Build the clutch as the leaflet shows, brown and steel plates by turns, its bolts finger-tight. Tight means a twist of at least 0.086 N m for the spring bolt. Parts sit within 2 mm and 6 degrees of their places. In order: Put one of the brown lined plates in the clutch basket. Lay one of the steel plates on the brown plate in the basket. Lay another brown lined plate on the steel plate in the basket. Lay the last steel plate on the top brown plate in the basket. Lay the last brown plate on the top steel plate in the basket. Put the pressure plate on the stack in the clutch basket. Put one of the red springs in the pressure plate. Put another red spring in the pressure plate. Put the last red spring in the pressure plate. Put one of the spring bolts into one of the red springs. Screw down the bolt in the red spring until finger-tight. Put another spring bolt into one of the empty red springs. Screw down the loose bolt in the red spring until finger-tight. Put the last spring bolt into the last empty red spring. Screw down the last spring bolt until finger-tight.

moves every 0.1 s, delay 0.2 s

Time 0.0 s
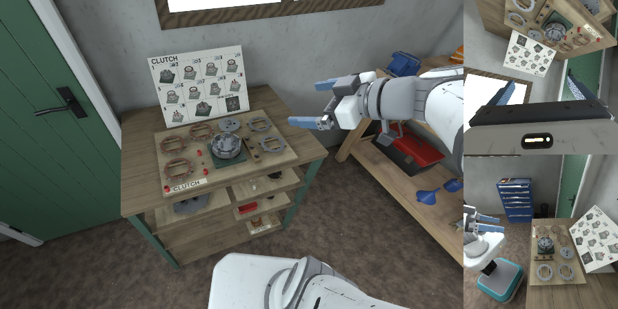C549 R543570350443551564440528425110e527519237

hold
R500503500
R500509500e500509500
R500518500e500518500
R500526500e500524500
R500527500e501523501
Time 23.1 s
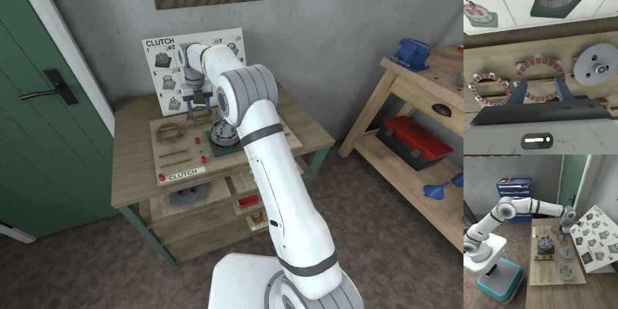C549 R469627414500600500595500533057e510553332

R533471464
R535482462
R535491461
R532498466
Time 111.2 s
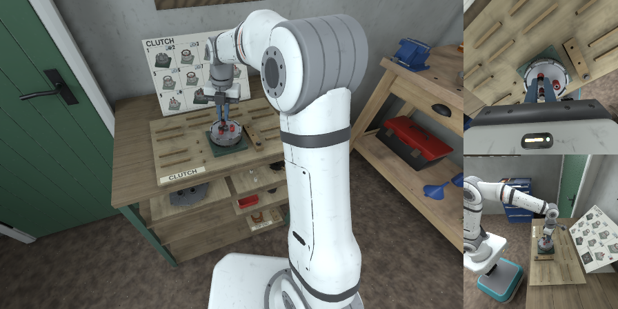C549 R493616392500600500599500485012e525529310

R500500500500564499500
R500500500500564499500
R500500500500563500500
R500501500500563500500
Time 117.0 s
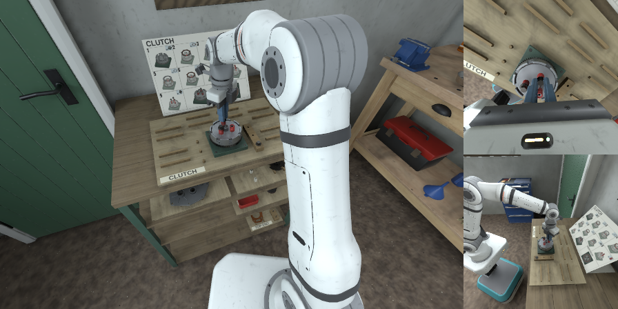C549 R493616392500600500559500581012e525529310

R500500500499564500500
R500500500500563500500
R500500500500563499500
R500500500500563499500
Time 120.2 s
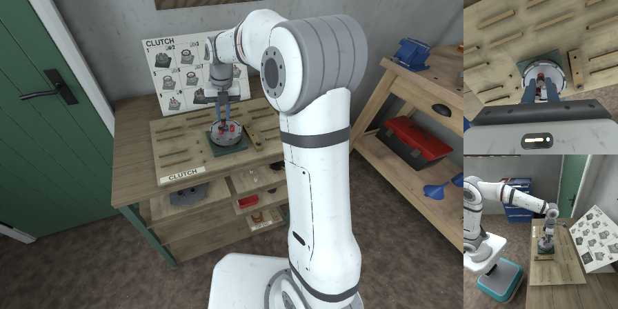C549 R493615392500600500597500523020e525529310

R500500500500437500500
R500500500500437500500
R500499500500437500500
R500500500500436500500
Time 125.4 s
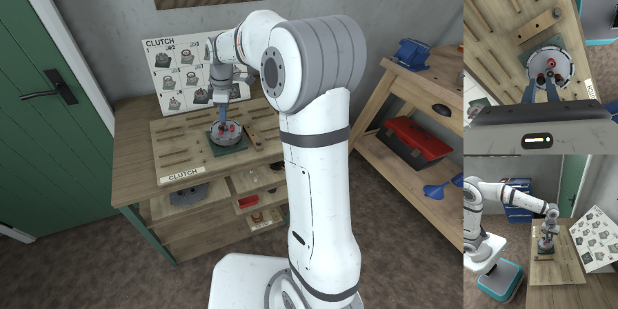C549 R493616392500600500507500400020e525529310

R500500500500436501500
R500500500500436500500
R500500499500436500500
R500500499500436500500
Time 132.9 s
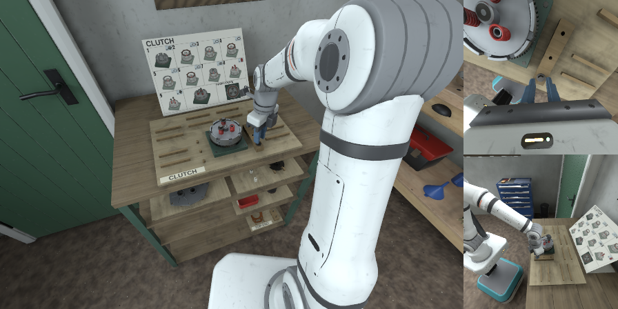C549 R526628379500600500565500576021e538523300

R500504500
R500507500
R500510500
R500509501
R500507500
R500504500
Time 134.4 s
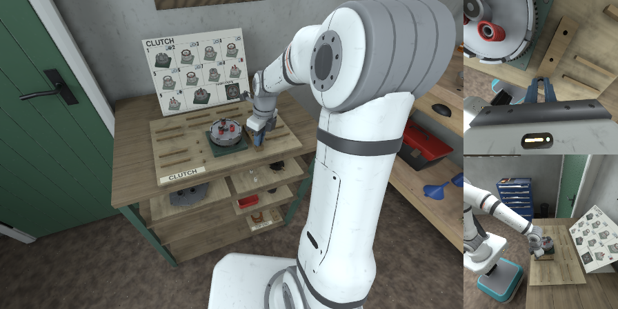C549 R525633379500600500565500576012e538524303

hold
R499490500
R499480500500498500500
R495474501500488500500
R490475503500476500500
R484479505500462500500
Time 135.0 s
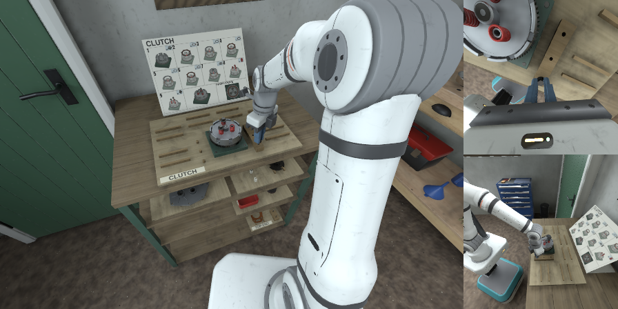C549 R525628379500600500563500578012e538523301

R480481506500452500500
R478483506500446500500
R477483506500445500500
R477483506500444501500
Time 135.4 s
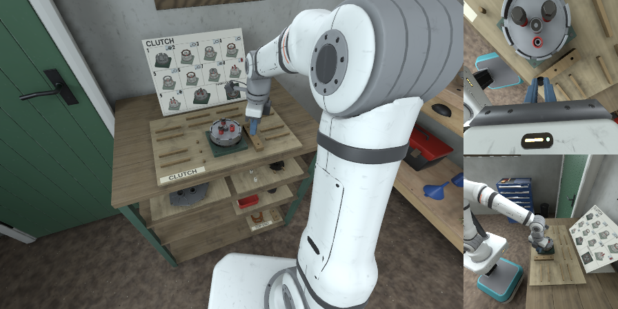C549 R519619381500600500513500599012e536522299

R478483506500444501500
R478483506500444501500
R478483506500446500500
R480485506500451500500
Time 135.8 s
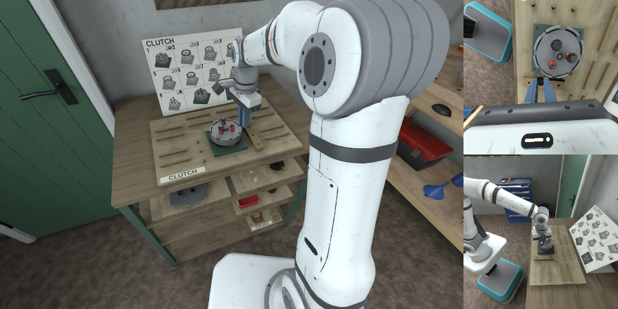C549 R510613383500600500441500580012e534523300

R483489505500459501500
R489500503500471501500
R494510501500483501500
R497512501500492500500
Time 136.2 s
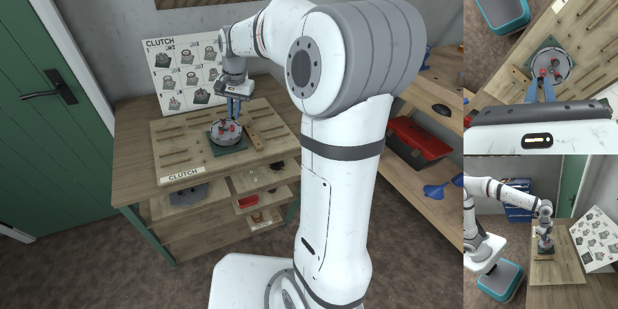C549 R503608385500600500406501535012e531524301

R499506501
R500501500
hold
hold
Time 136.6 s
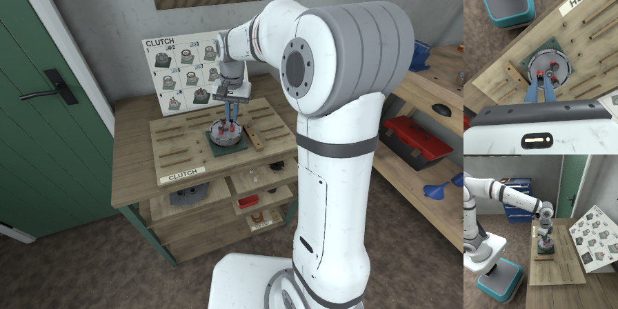C549 R501611386500600500402500519012e530524303

R500500500
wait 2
R500505500
R501509500
R501512499
R500510499
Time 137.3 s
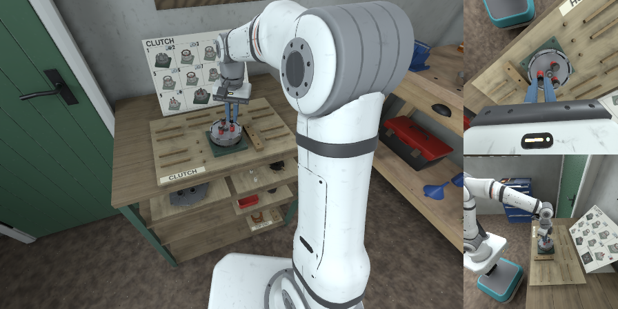C549 R501612386500600500402500519012e530524303

R500507500
hold
R500502500
hold
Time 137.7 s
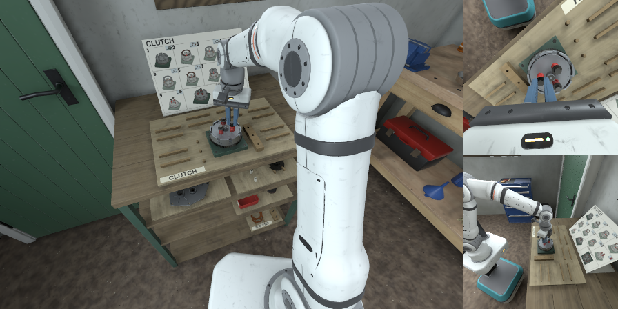C549 R501615386500600500402500519012e529525304

hold
R500501500500512500500
R500501500500526500500
R500501500500544500500
R500501500500556500500
R500501500500562500500
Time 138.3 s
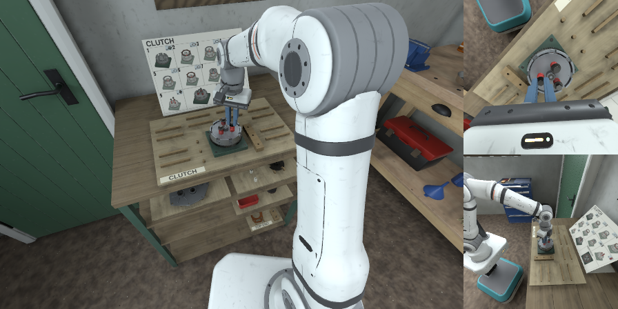C549 R501615386500600500406500534012e529525304

R500501500500564499500
R500501500500564499500
R500501500500564499500
R500501500500564500500
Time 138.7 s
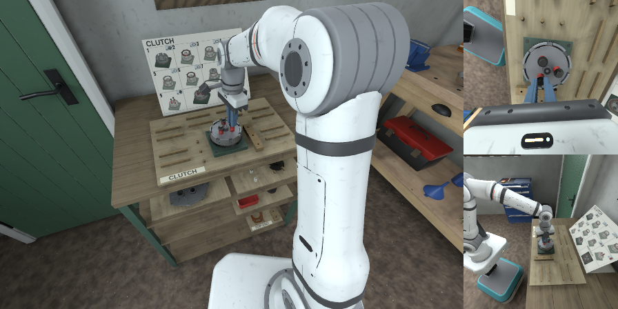C549 R501615386500600500449500586012e530525304

R500501500500564500500
R500501500500564500500
R500501500500564500500
R500501500500565500500
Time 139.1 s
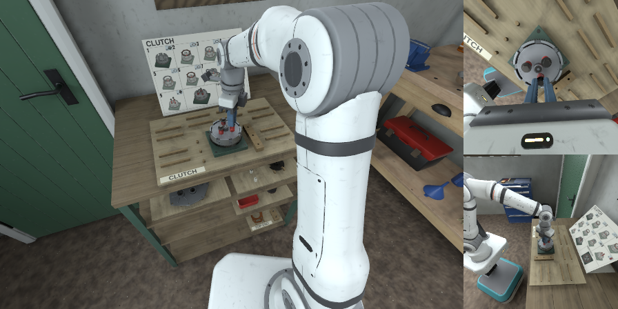C549 R501616386500600500543500590012e530525304

R500501500500565500500
R500501500500564500500
R500501500499564500500
R500501500499564500500
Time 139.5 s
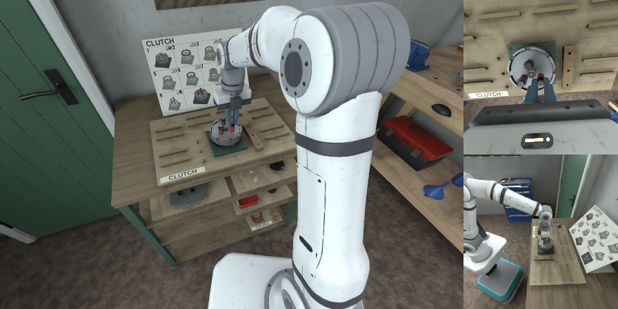C549 R501616386500600501597500524012e530525303

R500501500500564500500
R500501500500564499500
R500501500500564499500
R500501500500563500500
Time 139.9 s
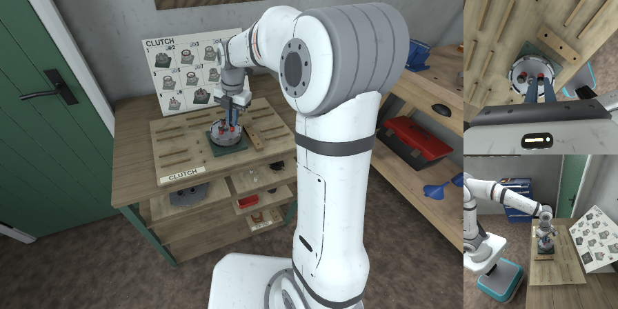C549 R501616386500600500581500441012e530525304

R500501500500563500500
R500501500500564500500
R500501500500562500500
R500501500500552500500
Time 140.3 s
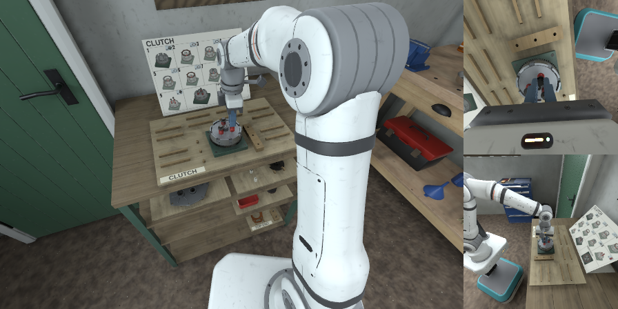C549 R501616386500600500507500400012e529525304

R500501500500538500510
R500501500500521500508
hold
hold
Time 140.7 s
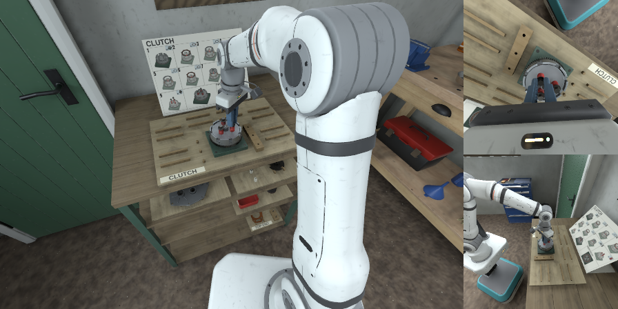C549 R501616386500600500440500420012e530525304

R500500500500498500500
R500498500500488500500
R500497500500475500500
R500498500500458500500
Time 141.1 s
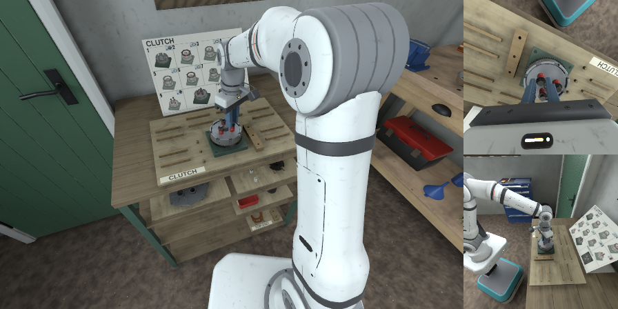C549 R501616386500600500435500424020e530525304

R500499500500445500500
R500500500500438500500
R500500500500436500500
R500500500500436500500
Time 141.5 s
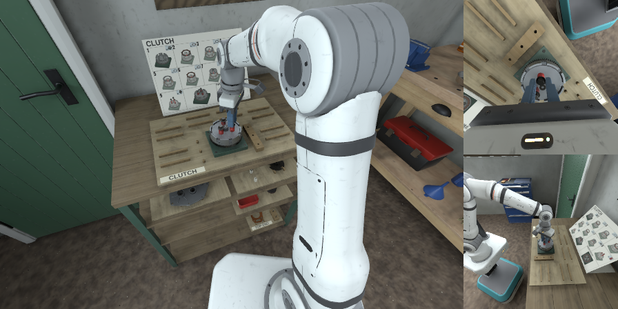C549 R501615386500600500480500402020e530525304

R500500500500436501500
R500500500500437501500
R500499500500437500500
R500499500500437500500
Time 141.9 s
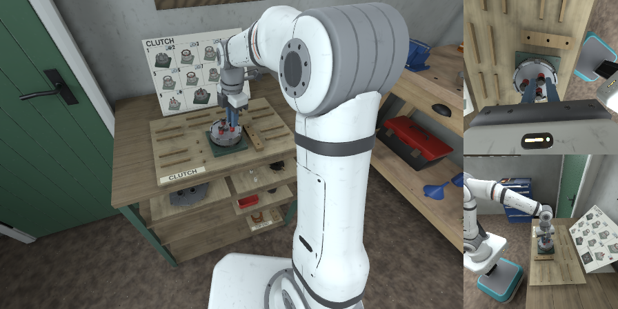C549 R501615386500600500563500422020e530525304

R500500500500436500500
R500500500500436500500
R500500500500436500500
R500500500500437500500
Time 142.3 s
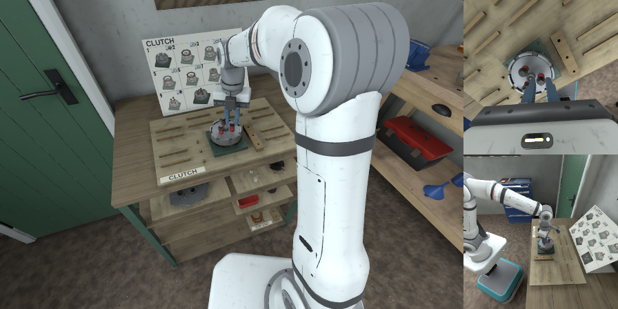C549 R501615386500600500600500498020e530525304

R500500500500437500500
R500500499500437500500
R500499499500436500500
R500500500500436501500
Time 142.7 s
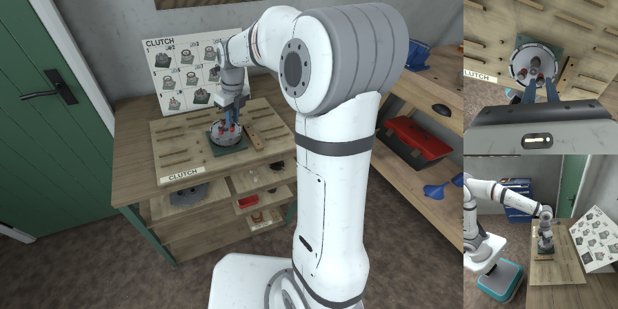C549 R501615386500600500566500575020e529525304

R500500500500436501500
R500500500500437500500
R500500500500437500500
R500500500500436500500
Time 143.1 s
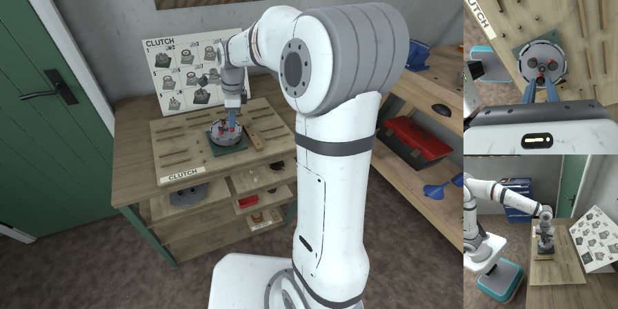C549 R501615386500600500496500600020e530525304

R500502500500438500500
R500501500501449500500
R500500500500462501480
R500500500500479501500
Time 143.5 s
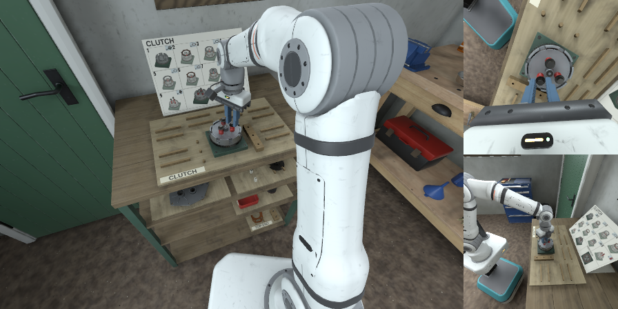C549 R501616386500600500415500552020e529525304

R500500500500492500500
hold
R500500500500500500500
hold
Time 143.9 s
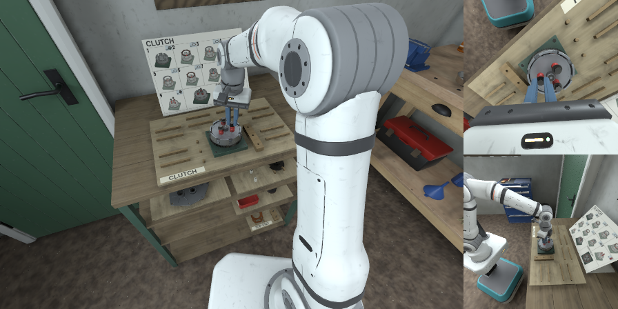C549 R501616386500600500402500519012e529525304

hold
R500500500500512500500
R500500500500526500500
R500500500500543500500
R500500500500555500500
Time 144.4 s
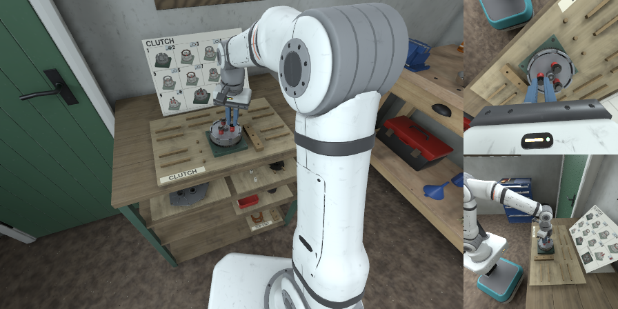C549 R501616386500600500404500529012e529525304

R499500500500562500500
R499500500500564500500
R499500500500564500500
R499500500500563499500
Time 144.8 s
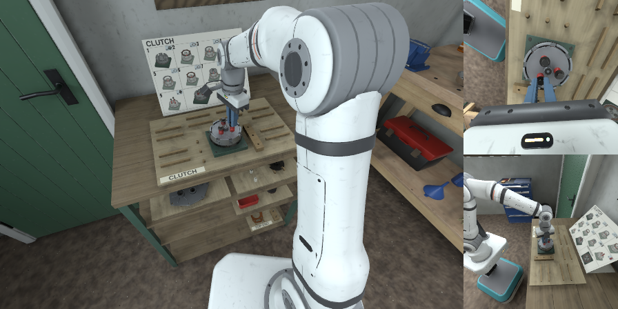C549 R501616386500600500450500586012e529525304

R499500500500563500500
R499500500500563500500
R499500501500564500500
R499500501500564500500
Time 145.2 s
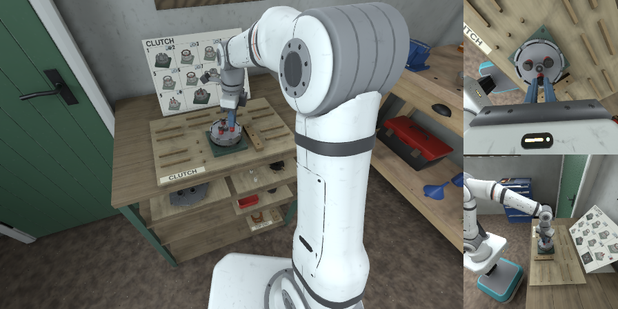C549 R501616386500600500534499594012e529525303

R499500501500564500500
R499501501500563500500
R500501501500563500500
R500501501500564500500
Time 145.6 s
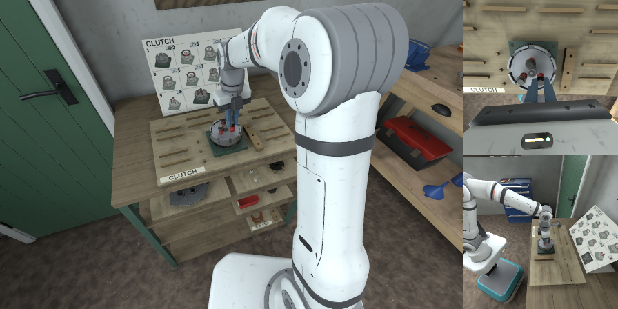C549 R501616386500600500594500534012e529525304

R500501501500564500500
R500501501500564500500
R500501501500563500500
R500501501500563499500
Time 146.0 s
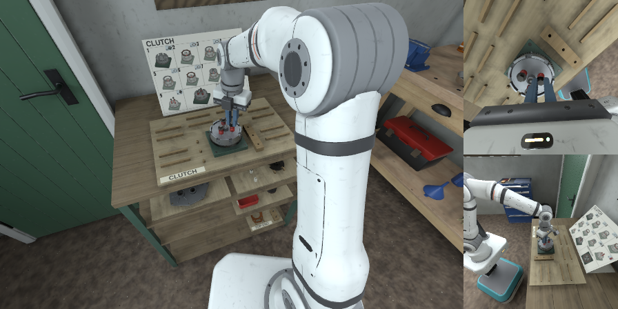C549 R501616386500600500587500450012e529525304

R500501501500564499500
R500501501500564500500
R500501501500564500500
R501501500500561500500
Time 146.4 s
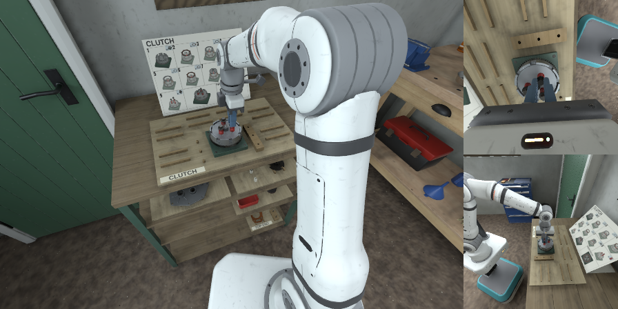C549 R501616386500600500517500402012e529525304

R501501500500551500500
R500501500500538500510
R500501500500522499508
hold
